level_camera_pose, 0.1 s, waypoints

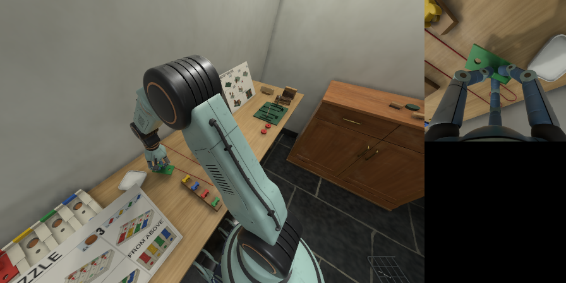R -255 594 404, -1 100 0, -98 -1 19, 10, tips 0 -12 145, 13 7 146, -12 7 146. Base. Camera 667, 0 72 70, 100 0 0
R436649351499600500402499519010t500500500i500500500m500500500 B500500500

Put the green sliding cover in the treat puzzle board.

R436648351498600501402498518000t500511494i481492489m519492489 B500533499
